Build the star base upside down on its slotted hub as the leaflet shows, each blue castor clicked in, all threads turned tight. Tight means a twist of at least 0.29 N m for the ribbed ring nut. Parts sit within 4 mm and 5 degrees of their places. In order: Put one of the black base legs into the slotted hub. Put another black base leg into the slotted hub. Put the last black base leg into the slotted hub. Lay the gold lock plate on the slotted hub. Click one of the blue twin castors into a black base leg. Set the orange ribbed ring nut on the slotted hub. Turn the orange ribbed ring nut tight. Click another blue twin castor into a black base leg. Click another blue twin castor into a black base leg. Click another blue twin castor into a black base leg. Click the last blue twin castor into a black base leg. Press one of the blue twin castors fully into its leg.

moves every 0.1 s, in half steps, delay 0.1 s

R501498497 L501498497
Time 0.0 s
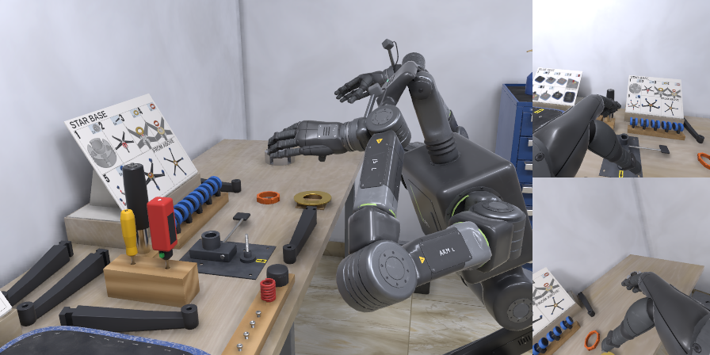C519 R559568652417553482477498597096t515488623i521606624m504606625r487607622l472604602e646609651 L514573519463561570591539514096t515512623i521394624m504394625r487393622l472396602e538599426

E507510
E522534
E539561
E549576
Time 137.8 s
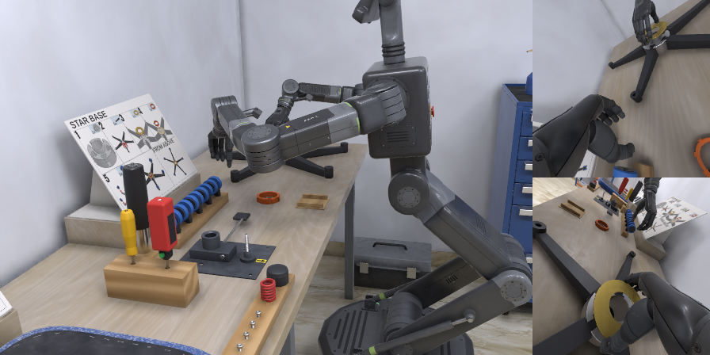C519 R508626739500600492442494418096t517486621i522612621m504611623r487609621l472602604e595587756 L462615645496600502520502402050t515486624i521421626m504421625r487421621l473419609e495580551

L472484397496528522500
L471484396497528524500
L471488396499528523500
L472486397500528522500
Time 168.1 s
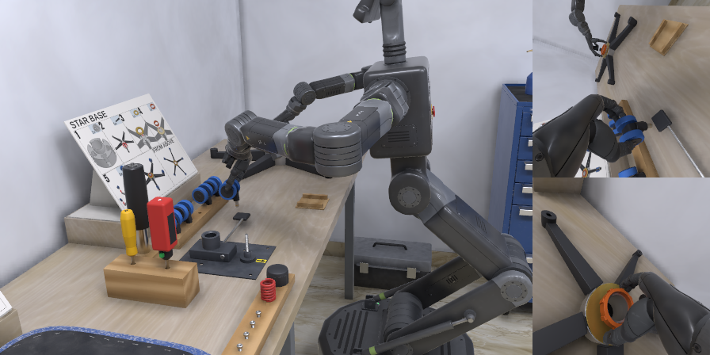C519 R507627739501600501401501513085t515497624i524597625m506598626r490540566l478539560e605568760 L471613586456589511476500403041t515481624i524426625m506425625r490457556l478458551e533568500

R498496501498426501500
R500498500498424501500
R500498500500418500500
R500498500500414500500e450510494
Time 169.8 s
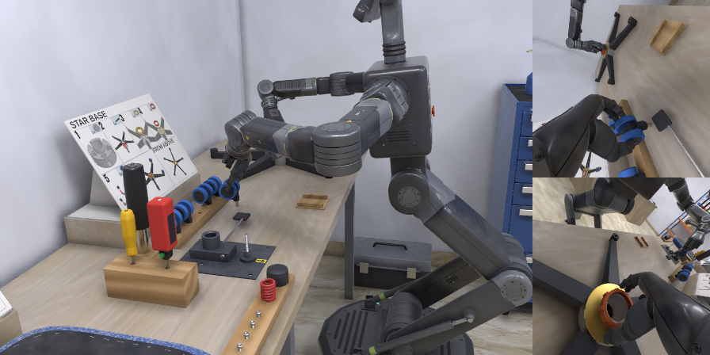C519 R507627739500600500527500404085t515497624i524597625m506598626r490540566l478539560e571573752 L470613586456589511476500403041t517481624i523425625m505426625r490457556l478458551e533567500

Ri500495500
Rt500504500i500495500m500495500
Rt499504500i500495500m500495500
Rt499504500i500495500m501500500
Rt500504500i500495500m500501500
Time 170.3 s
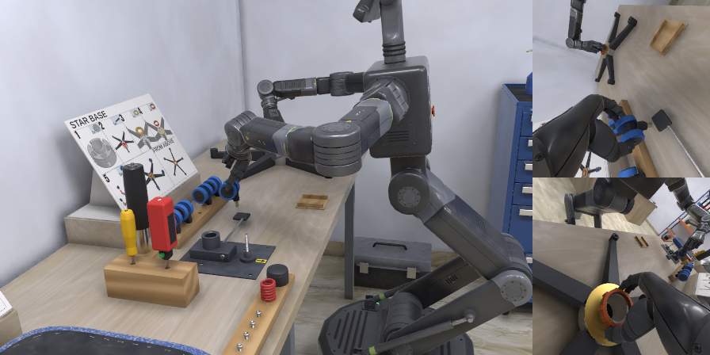C519 R507627739500600500527500404071t515504625i524589625m506591626r490540566l478539560e571573752 L470613586456589511476500403041t517481624i523425625m506426625r490457556l478458551e533567500

Ri500498500m500498499l501500499
Rt501511500i500494500m500492499r500501498l501501498
Rt501519499i499490500m500489499r500500497l501500497 Lt501462487i499520495
R503498501500516500500t501520499i499489500r500500497l501500497
R503498501500542500500t501521498i499487499m500488499r500500497l501500497
R503498501501572502500r500500497e562496529
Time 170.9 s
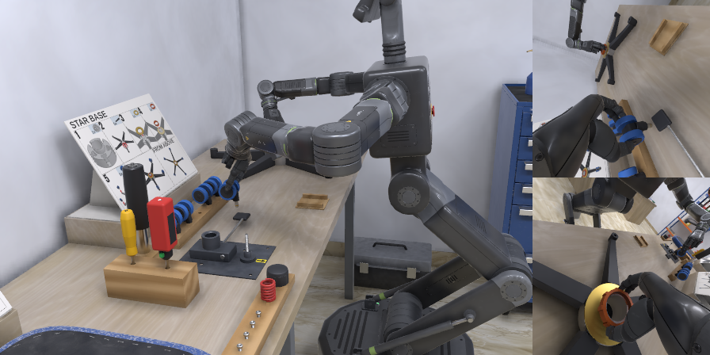C519 R506627739500600500523500403067t515506624i524587625m506590625r490540564l479539557e572573752 L470613586456589511476500403041t515481624i524426625m506426625r490457556l478458551e533568500

R503498501501594502500r500500497l500500498
R503498501499606503500i499488500r500500497l500500498
R503498501498612501500
R503498501498604501500r500501497l500501498e585476517
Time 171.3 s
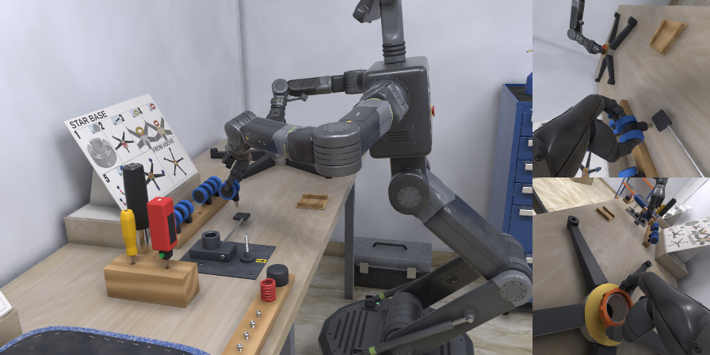C519 R507627739500600501462501408067t515506624i524586625m506590625r490540560l479539554e589572758 L470613586456589511476500403041t515481624i525426625m506425625r490457556l478458551e533568500

R503498501501592502500
R503498501501584502500
R503498501500580500500t502521498r500501499l500501499
R502500499500578500500
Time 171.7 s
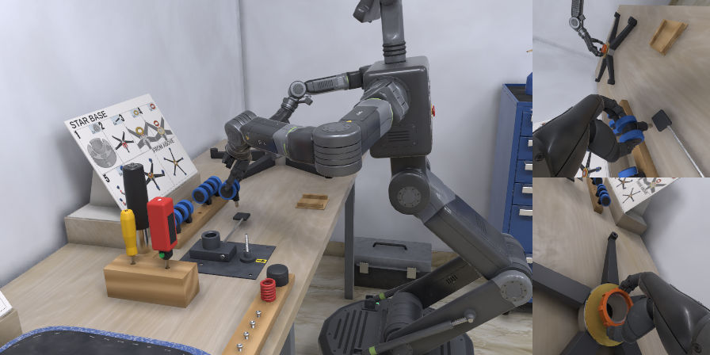C519 R507627739500600501412501453067t515507624i525587625m506590625r490540557l479540552e603568760 L470613586456589511476500403041t515481624i525426625m506425625r490457556l478458551e533568500

R502500499500578500500
R502500499500582500500i498488499r499501499l500501499
R502498499500586500500
R502498499500590500500
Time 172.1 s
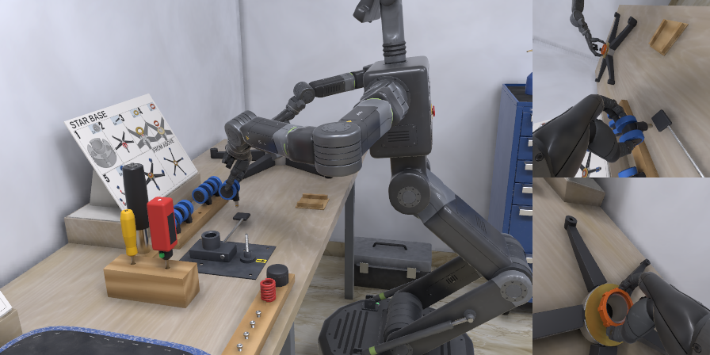C519 R507627739500600500400500508067t515507624i524587625m506590625r490541557l478541552e605567760 L470613586456589511476500403041t515481624i525426625m506425625r490457556l478458551e533568500

R500498500502598499500t503521499r500502499 Lt504462487
R500498500502608499500
R500498500502612499500
R500498500500604500500e406524474
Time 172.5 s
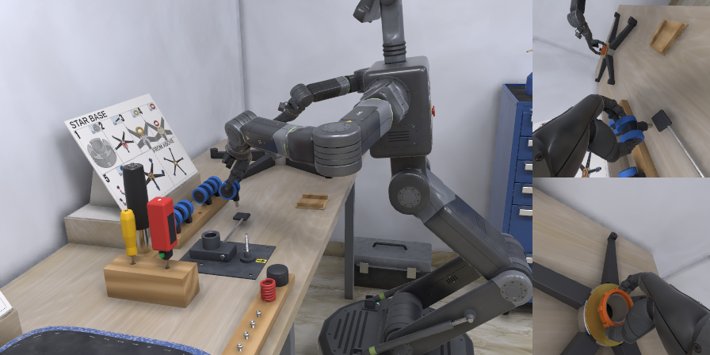C519 R507627739500600500430500571067t516506624i524586625m506589625r490543556l478542551e594572759 L470613586456589510476500403041t515481624i525426625m506426625r490457556l478458551e533568500

R502498499502588499500
R502498499502560499500
R502498499501530497500
hold
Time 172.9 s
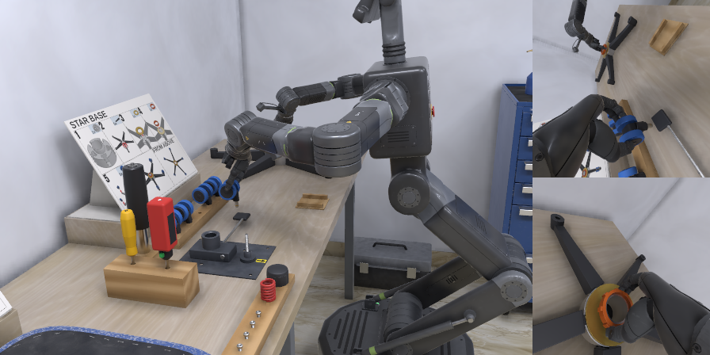C519 R507627739499600500485500599067t515505624i524586625m506589625r490543556l478542551e579577755 L470613586456589511476500403041t515481624i525426625m506426625r490457556l478458551e533568500

hold
R502498499500500500500t502518499i499492500m500492499
Rt501507500i500497500m500497500
Rt500499500i500501500m500501500
Ri500501500m500501500
Rt500498500i500501500m500501500
Rt500498500i500502500m500502500
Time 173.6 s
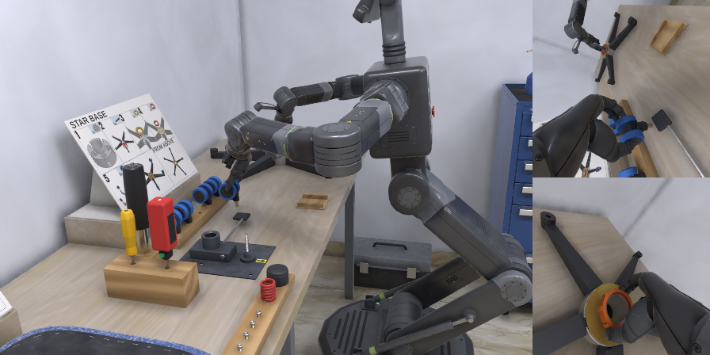C519 R507627739500600500488500599071t515504624i524588625m506591625r490543556l478542551e578577754 L470613586456589511476500403041t515481624i525426625m506426625r490457556l478458551e533568500

Rt500495500i500506500m500505500r500499501l500500501
Rt500493500i500510500m500508500r500498504l500498504
Ri500508500m500506500l500499503
Ri500504500m500502500r500498506l501499504
R500498500500498500500r500499504
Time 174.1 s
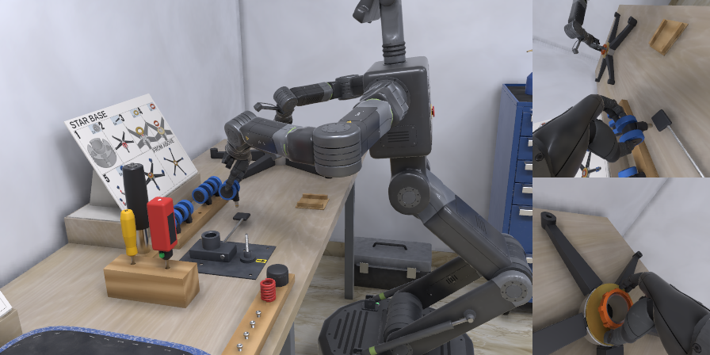C519 R507627739500600500488500599086t515497624i524597625m506598625r490542559l478541554e578577754 L470613586456589511476500403041t515481624i525426625m506426625r490457556l478458551e533568500

R500498500500476500500r500500504l501498504
R501498502500448500500r500501503 Lt505462487i497520495
R504498503500420500500r500500502l500499503e572474526
R504498500500402500500r500500502
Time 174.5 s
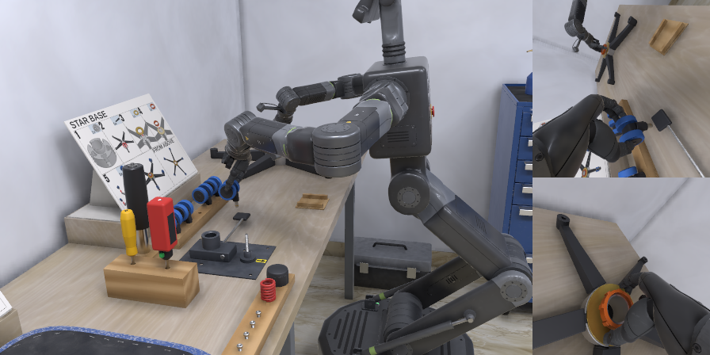C519 R506627739500600500471500596087t515496624i524598625m506598625r490541564l479539558e582576756 L470613586456589511476500403041t516481624i525426625m506426625r490457556l478458551e533568500

R504496500498390501500
R504498498498390501500r500499501
R502496499499398503500e568472510
R500498500499410503500
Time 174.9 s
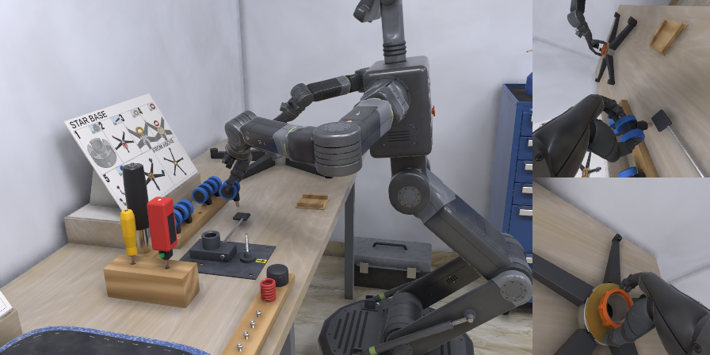C519 R507627739501600500413501550087t515496624i524598625m506598625r490541566l478539559e600570760 L471613586456589511476500403041t517481624i524426625m506426625r490457556l478458551e533568500

R501496502498418501500
R501496502498422501500
R500496500498426501500
R499498503500424500500 Lt502462487
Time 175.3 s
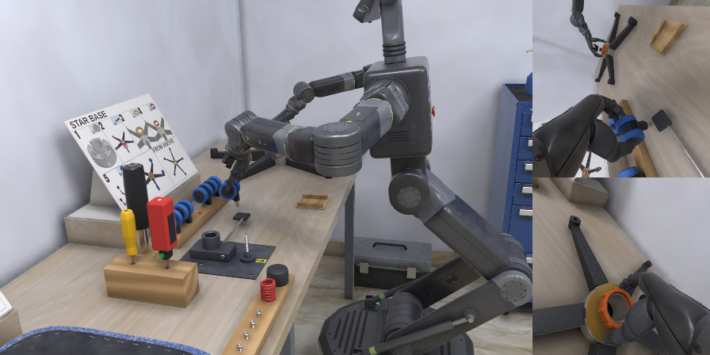C519 R507627739501600501400501490087t515496624i524598625m506598625r490540566l478539559e606567760 L470613586456589511476500403041t517481624i524426625m506426625r490457556l478458551e533568500

R500498500500420500500
R499498498498418501500
R499498498498410501500e444512493
R500498500500400500500
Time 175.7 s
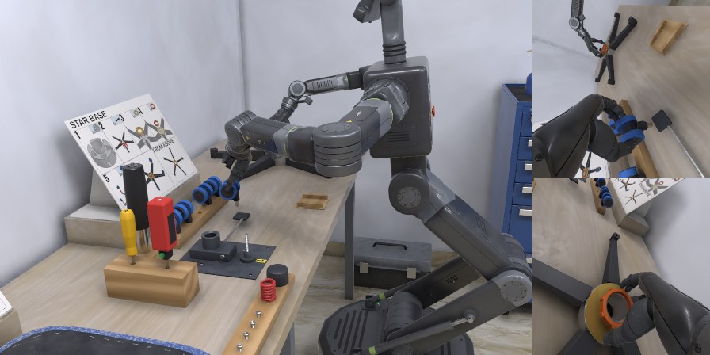C519 R507627739501600501421501438087t515496624i524598625m506598625r490540566l478539559e600569760 L470613586456589511476500403041t517481624i524426625m506426625r490457556l478458551e533568500

R500496500500392500500
R502498499500388500500
R501498497500398500500e405500468
R502498499502416499500
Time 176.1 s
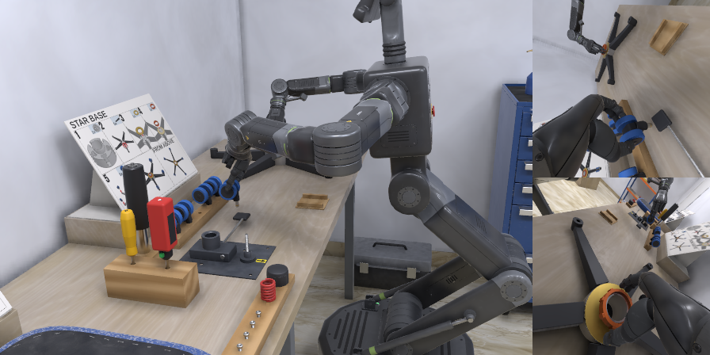C519 R507627739500600500486500401087t515496624i524598625m506598625r490540566l478539559e582572756 L470613586456589510476500403041t517481624i524426625m506426625r490457556l478458551e533568500

R503496501502442499500
R503498501502472499500
hold
Lt501462487
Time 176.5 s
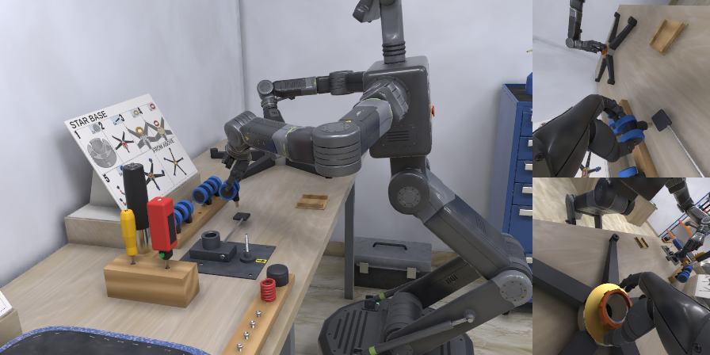C519 R507627739500600500529500404087t515496624i524598625m506598625r490540566l478539559e571572752 L470613586456589511476500403041t517481624i524426625m506426625r490457556l478458551e533567500

hold
Rt500505500i500494500m500495500
hold
Rt500505500i500494500m500495500
